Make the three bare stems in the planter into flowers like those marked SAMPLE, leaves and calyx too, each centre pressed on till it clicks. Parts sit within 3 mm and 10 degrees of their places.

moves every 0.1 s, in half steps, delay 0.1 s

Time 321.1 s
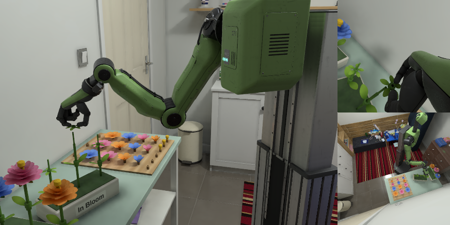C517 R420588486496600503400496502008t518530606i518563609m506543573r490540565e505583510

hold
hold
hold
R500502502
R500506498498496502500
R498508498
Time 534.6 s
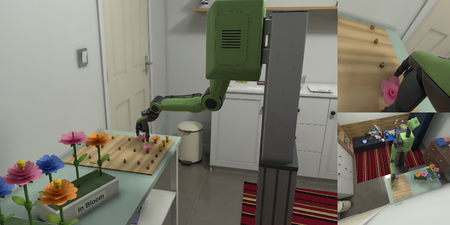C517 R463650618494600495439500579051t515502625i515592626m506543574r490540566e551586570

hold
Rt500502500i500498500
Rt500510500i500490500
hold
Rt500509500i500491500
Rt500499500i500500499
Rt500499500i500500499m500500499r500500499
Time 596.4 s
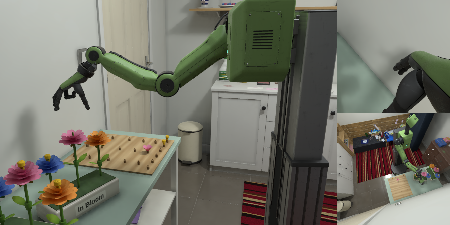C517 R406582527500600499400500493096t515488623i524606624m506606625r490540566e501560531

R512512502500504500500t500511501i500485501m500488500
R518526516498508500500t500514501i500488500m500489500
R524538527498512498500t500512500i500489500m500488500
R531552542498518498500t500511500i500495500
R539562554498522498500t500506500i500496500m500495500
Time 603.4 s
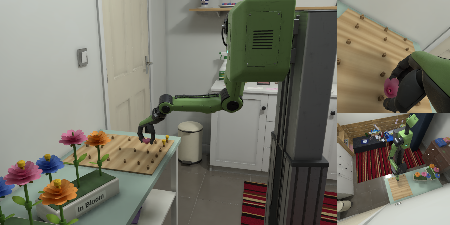C517 R471639585500600500419500558035t515521625i523572626m506572626r490540567e569586568

R436434468500492500500
R429432462500488500500
R431430460500486500500
R435428460500484500500
R439426459500482500500
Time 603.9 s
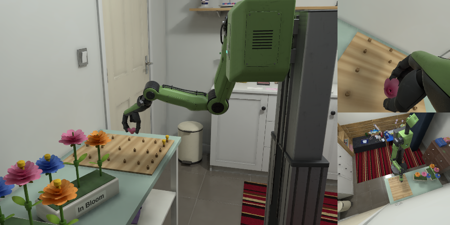C517 R452620574500600500413500550035t515522625i523572626m506572626r490540567e550587561

R442422457500482502500
R444420457500482502500
R450418456500482500500
R454416455500482500500
R460412455500482500500
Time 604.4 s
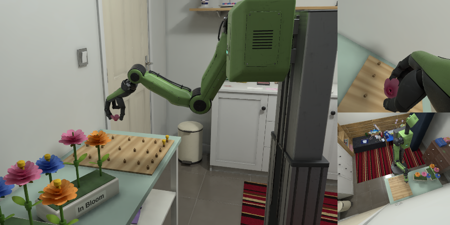C517 R437600562499600501406499535035t515522625i523572626m506572626r490540567e531582553

R464412454500482500500
R470414455500482500500
R477422459500484500500
R485432464500486500500
R491448473500488500500
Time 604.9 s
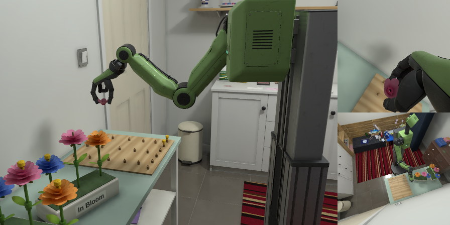C517 R429579551500600501402499520035t515522625i523572626m506572626r490540567e516574546

R496464480500492500500
R499478490
hold
hold
R504502500500500500500
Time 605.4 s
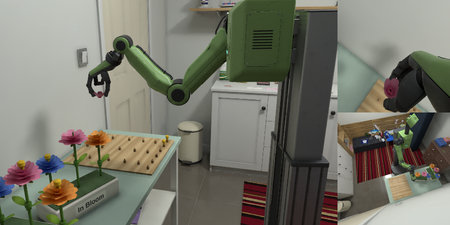C517 R428574548500600500401500517035t515522625i523572626m506572626r490540567e512571544

hold
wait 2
B500500501
B500500509
B500500525
B500500543
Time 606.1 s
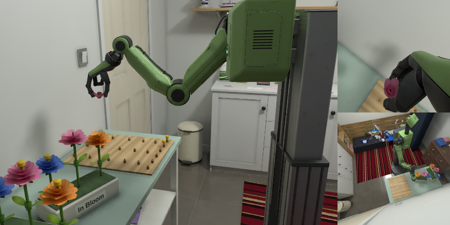C517 R427574544500600500401500514035t515522625i523572626m506572626r490540567e511571542

R502500498 B500500558
B500500567
R502500500 B500500570
R504500501 B500500567
B499500558
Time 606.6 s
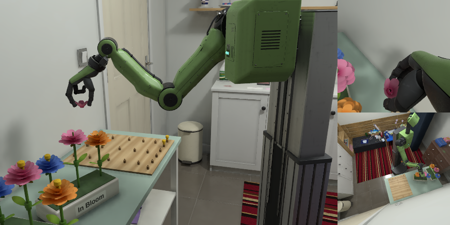C517 R419574510500600500400500493035t515522625i523572626m506572626r490540567e503571528

B498500545
B499500531
R505498505
R503500506
hold
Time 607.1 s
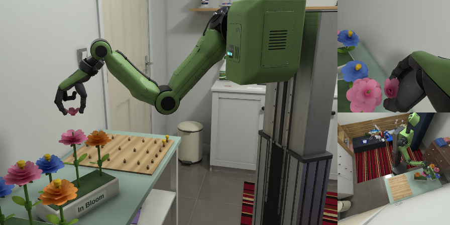C517 R418574492500600500402500482035t515522625i523572626m506572626r490540567e499571516

hold
hold
hold
hold
hold
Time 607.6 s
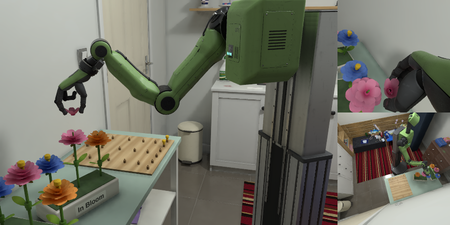C517 R418574492500600500402500482035t515522625i523572626m506572626r490540567e499571516

R506504497500496500500
R507508489502492502500
R509512479504486500500
R508518471504482500500
R508530467504482500500
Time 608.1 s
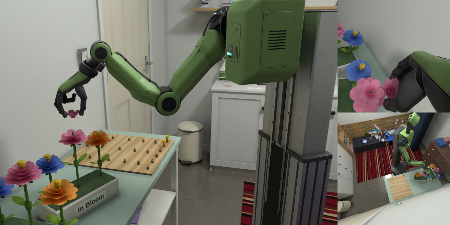C517 R419576488500600502404500473035t515522625i523572626m506572626r490540567e500572514

R508538471502486500500
R508536481500492500500
R505528493
R504516500
R504506501500500500500
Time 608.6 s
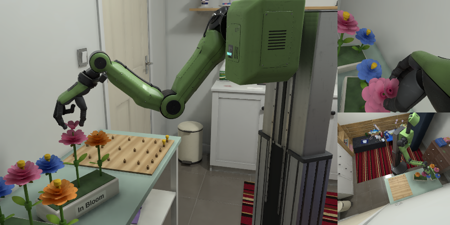C517 R420583484500600503406501467035t515522625i523572626m506572626r490540567e503574511

hold
R504500500
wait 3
R504500500
hold
hold
R504500500
R502502500
R500508500500502500500
R498510500
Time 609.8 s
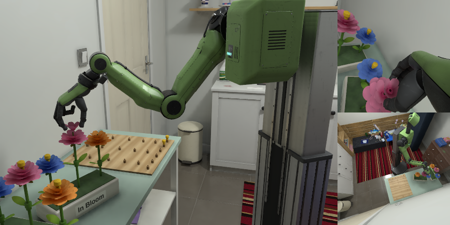C517 R420584483500600503406501467035t515522625i523572626m506572626r490540567e504574511

R500512502
R502508502
R502508502
R502506500
R504506500
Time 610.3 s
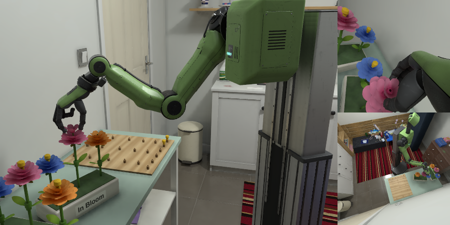C517 R419586484500600503405501468035t515522625i523572626m506572626r490540567e504575512

hold
hold
hold
R504502500498502500500
R504502501496504500500
R504502501496506500500
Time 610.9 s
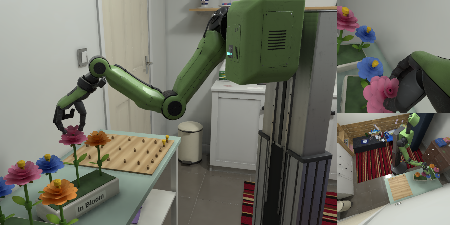C517 R419587483500600502405500469035t515522625i523572626m506572626r490540567e505575512

R504502503t500497500i500503500m500504500
R504502501498502500500t500495500i500505500m500505500
hold
hold
hold
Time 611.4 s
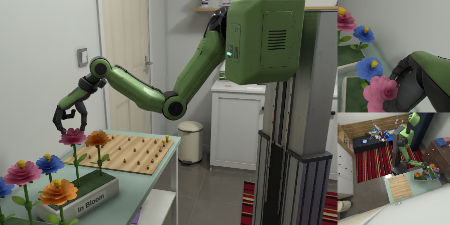C517 R419587484500600500404500471044t515517625i523577626m506576626r490540567e505576512

hold
hold
R504492501
R504484501
R502474500
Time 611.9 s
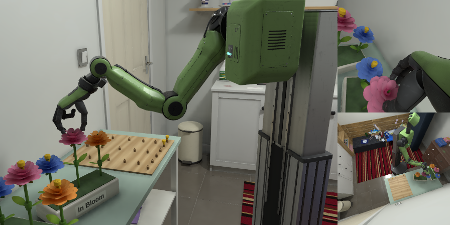C517 R419586484500600500404500471045t515517625i523577626m506577626r490540567e505576512

R502472500
R502466500
R504464501
R504466501
R504474501
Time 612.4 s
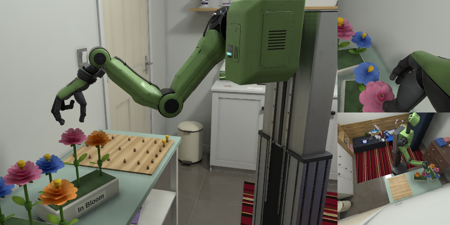C517 R419577484500600500404500471045t515517625i523577626m506577626r490540567e501572511

R504486500
hold
hold
hold
B500500497
B500500487
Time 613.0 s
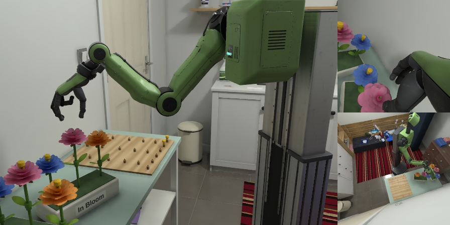C517 R419576484500600500404500471045t515517625i523577626m506577626r490540567e500571511

B500500472
R503500506 B500500457
B500500444
R505500505 B500500434
R504500501500502500500 B499500424
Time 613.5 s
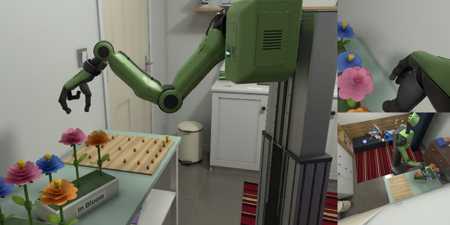C517 R419576505500600501401500484045t515517625i523577626m506577626r490540567e502571520

B498500419
B499501420
B500501424
B501501431
B501501439
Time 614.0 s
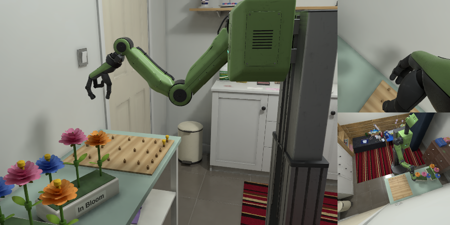C517 R430575549500600500401500512045t515517625i523577626m506577626r490540567e514571541

B501501450
B501501463
R504500498 B501501478
R501500496500498500500
R499502494
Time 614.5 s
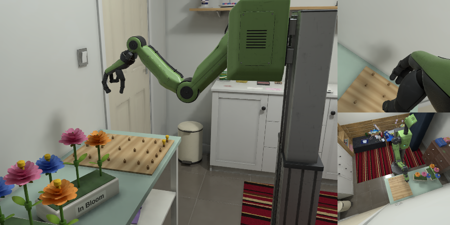C517 R439576570500600500403500525045t515517625i523577626m506577626r490540567e522571551

hold
hold
hold
R506500499 B500500500
R504500498t500498500i500503500m500498499
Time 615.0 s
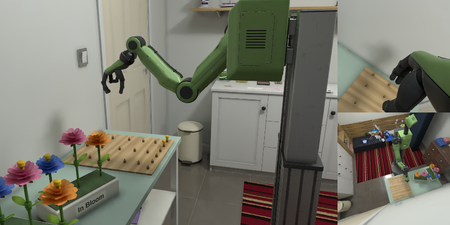C517 R439576570500600500403500525045t515517625i523577626m506577626r490540567e522571551

Rt500490501i498511501m499484490
Rt500480500i495521500m499474475
Rt500475499i493521499m500472458
Rt500480498i494517497m501483464
Ri498508498m500495478
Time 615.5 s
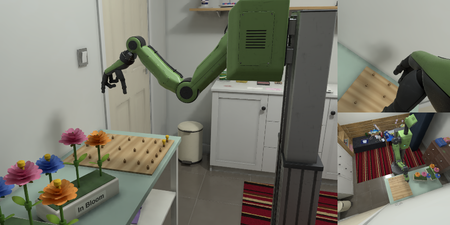C517 R439576569500600500403500525067t515491624i517602625m505545585r490540567e522571551

Ri498503499m501499491
Rm500500495
Rt500506502i499498501
R506506503500502500500t500514502i500490502
R511516507500504500500t500514501i500489501
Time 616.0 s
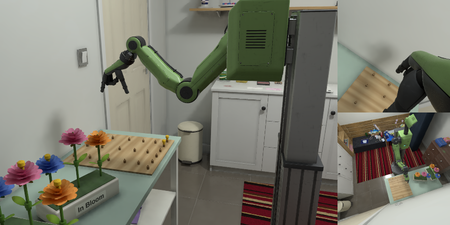C517 R439576569500600500403500525068t515491624i515603624m506544575r490540567e522571551

R516528514500508498500t500510500i500487501
R521540522498512498500t500508499i500489499
R530554533498516498500t500512500i500489500
R539568539498520498500t500513500i500489500
R546574543498522500500t500512500i500487500
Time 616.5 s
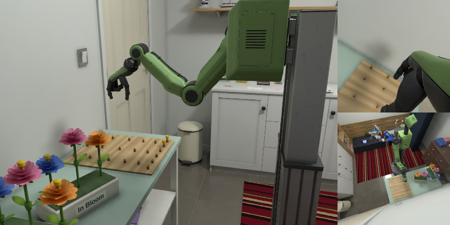C517 R444587576502600499407502536035t515512625i515582625m506544574r490540567e530577554

R552576546500522500500t500509500i500488500
R558576547500522498500t500507500i500495500
R560576547500522498500t500502500i500497500
R564574546500522500500t500503500
R568570546500522500500t500502499i500494499m500500499r500500499
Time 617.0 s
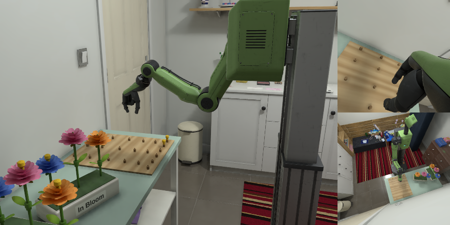C517 R458607587502600498416503554021t515522625i515572626m506544574r490540567e548585560

R572568545502520500500t500501500i500499500m501500500
R574564545502518500500m500500501
R578562543502518502500m500500501
R580560542502518502500
R581554538502516502500
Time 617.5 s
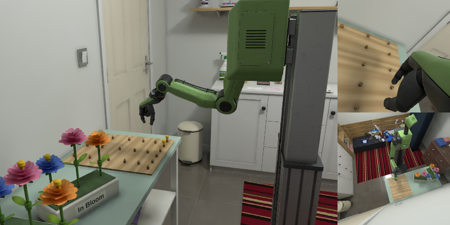C517 R476623597501600499426502567019t515523625i515571626m506544575r490540566e569588566

R579548535502514502500t500501500
R570540530502512502500
R560532525502510502500
R545522519
R532516512500504500500
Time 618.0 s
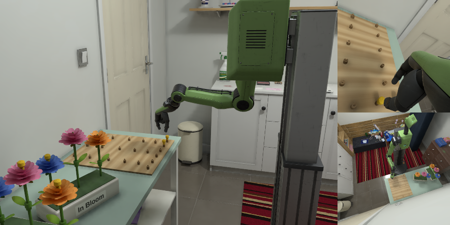C517 R491633603500600500433500574019t515523625i515571626m506544575r490540566e583586569

R519508506500504500500
hold
hold
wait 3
R504500503
R505500505
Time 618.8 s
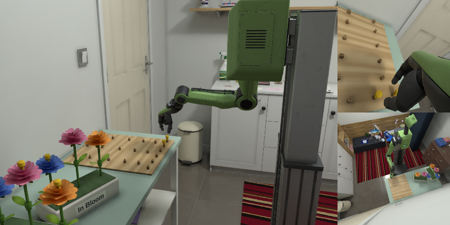C517 R493634604500600500434500575019t515523625i515571626m506544575r490540566e586586571

hold
hold
hold
R500506500500498500500
R498514500500496500500
R496524499500494500500
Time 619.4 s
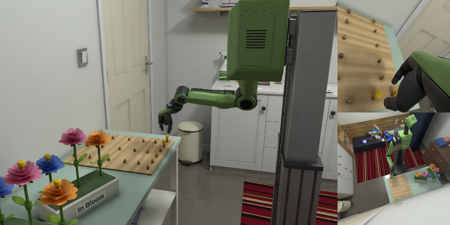C517 R493635604500600500433500575019t515523625i515571626m506544575r490540566e586586571

R494530497500492500500
R494532497500492500500
R496528497500494500500
R500522500500496502500
R502520500500496502500
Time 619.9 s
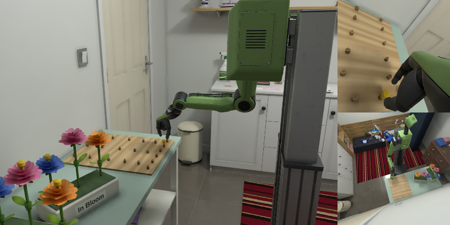C517 R491643603500600500429500570019t515523625i515571626m506544575r490540566e584587568

R504520500
R504518500500498500500
R504516501500498500500
R502514502
R502508500500498500500
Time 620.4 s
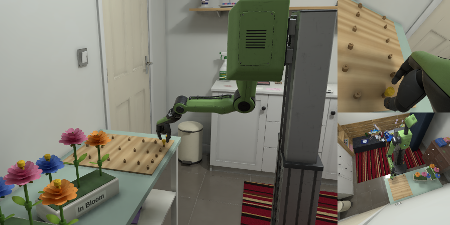C517 R491647603500600500428500569019t515523625i515571626m506544575r490540566e583587567

hold
hold
Rt500505500i500495500
Rt500506500i500490500
Ri500494500
Rt500505500i500494500
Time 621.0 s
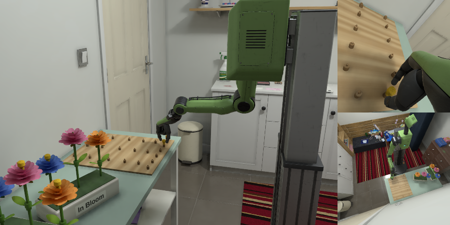C517 R491647603500600500427500568011t515528625i515564626m506544575r490540566e583588567

Rt500504500
Rt500503499i500495499m500500499
R504500501t500506498i501492498m500500497r500500497
R504496501
R504490501500502500500m500500497r500500497
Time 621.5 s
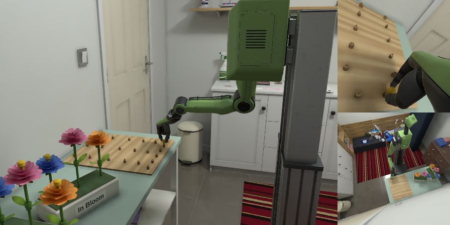C517 R491647603500600500427500568005t515531624i516560626m506544573r490540565e583588567

R504486500m500500497r500500497
R502484500500502500500m500500497
R502476500500504500500m500500497r500501498
R500468502
R498456498500504500500t501506499m500500497r500501499
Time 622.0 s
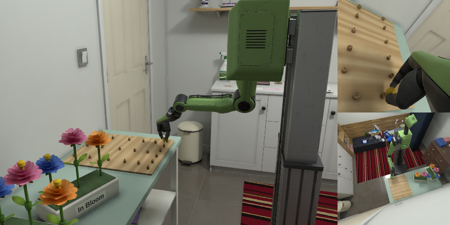C517 R491643603500600500429500570005t515532624i516559625m506544568r490541560e584587568

R489446493500504500500
R467438480500496500500
R445436464500488500500
R434434456500482500500t501505499i501496499
R434432454500480500500t500504499m500500501
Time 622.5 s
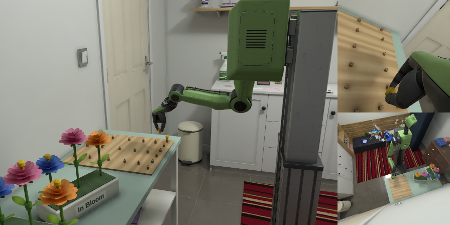C517 R482628598500600500426500568005t515532624i516559626m507544566r490541559e574588566

R436430452500478500500t500503499i500497499m500500502r500500501
R439428449498478500500t500502499m500500503r500500502
R443424449498478500500i500498499
R447422446500476500500t501505499i501496499m500500502
R453420445500476500500t501506499i501495499m499500500
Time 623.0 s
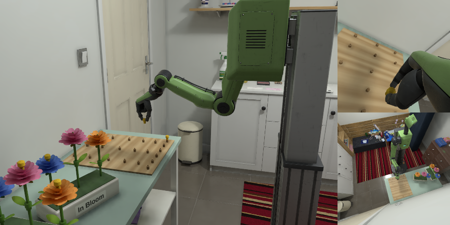C517 R466609585500600500415500552006t515531624i516560625m507544569r490541561e555587558

R459418445500476500500i501494499m500500499r500500499
R463418444500476502500m500500498r500500498
R469422445500476500500m500500498
R478430452500480500500t500504499i500496498
R485442460500482500500t500503499i500497499m500500501r500500501
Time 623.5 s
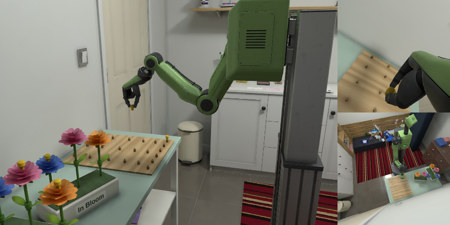C517 R455589571500600501406500533005t516532624i516560626m506544567r490541560e538582551

R492460471500488500500t500502499
R495472478498492500500t500504499m500500502r500499502
R501486488t501506499i501494498r500500501
Rm500500499r500500499
hold
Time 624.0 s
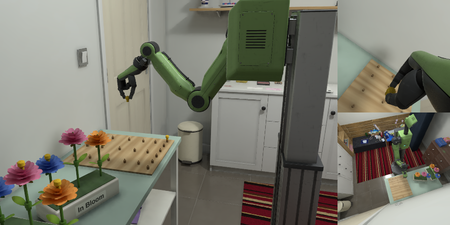C517 R453581566500600500403500525005t516532624i516560626m506544569r490541561e533580548

Rt500505499m500500498
hold
hold
hold
R504502498i500496499
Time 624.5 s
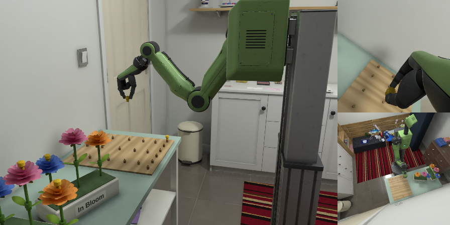C517 R453581566500600500403500525005t515531625i516559625m506544567r490541560e533580548

Rt500505499
Rm500500501
Rt500504499r500500501
Rt500503499i500497499
Rt500502499m500500502r500500502 B500500504
Ri500498500 B500500516
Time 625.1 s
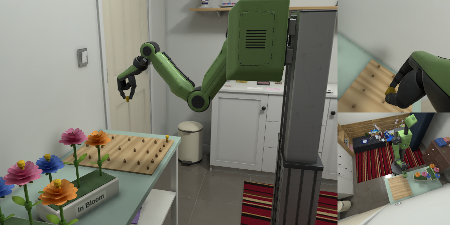C517 R453581566500600500403500525006t515531624i516560626m507544568r490541561e533580548

Rt501504499i501496499m500500502r500500502 B500500533
R500502496500498500500t501506499i501494499r500499500 B500500550
Ri501494498m500500499r500500499 B500500562
R501500496m500500498r500500498 B500500570
Rt500504499i500496499 B500500572
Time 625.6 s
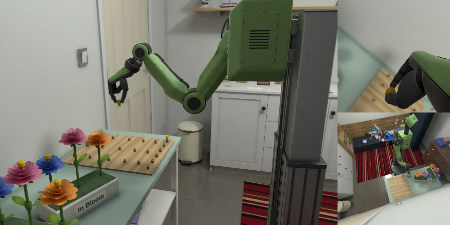C517 R445581548500600500401500512005t516532624i516560626m507544570r490541562e527580541

Rt500503499i500497499 B500500570
Rt500502499i500498499m500500501r500500501 B500500561
Rr500500502 B500500550
Rm500500502 B500500533
Rt501507499i501494499m500500501 B500500515
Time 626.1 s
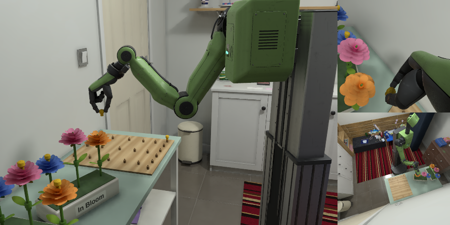C517 R435581513500600500401500488006t515531624i516560625m507544569r490541562e516580525

R504500503m500500499r500500499
Rm500500497r500500498
Rt500505499r500501497
R504502500500500500500t500503499i500496499
Rm500500501r500500501
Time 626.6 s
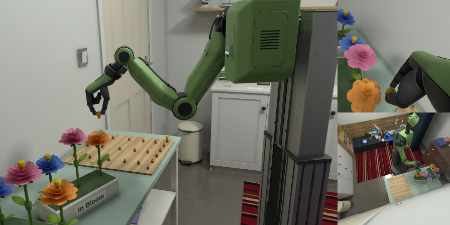C517 R435581511500600500401500486005t515532625i516560626m507544568r490542560e516580525

Rt500502499i500497499
Ri500498499m500499502r500499502
Rm500499502r500499502
Rt500502500m500500502
Rt500505499i500496499
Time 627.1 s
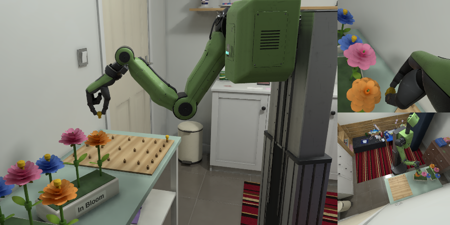C517 R435581512500600500401500487006t515531624i516560626m507543570r490541562e516580525

R503502496500498500500t501507498i501494498m500500499r500501499
R505506489502494500500m500500498r500501498
R503512479502490498500t501505499m500500497
R504518467501486496500t500505499r500500498
R501524460502484498500
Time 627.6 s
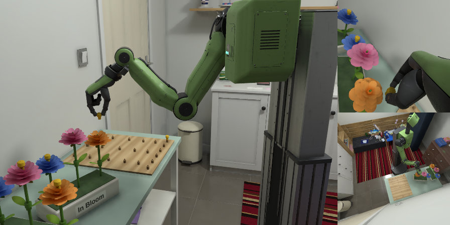C517 R435583509501600501402502482005t516532624i516559625m507544568r490541561e516580523

R501534462500484498500t500507499m500500499
R502538471500488500500r500501499
R504532485
R503522494t501505499i501495499
R504512498t501504499i501496499
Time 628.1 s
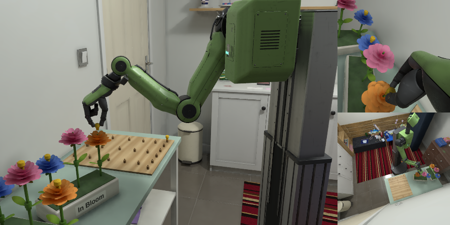C517 R435591503502600502404503472005t515532625i516560625m507544567r490542559e520582519

Rt500503499i500497499m499500501r500499501
Rt500502499m499500502r500499502
Rm500500503r500499503
R504498500500500500500i500498500
R504500500t501506498i501495499
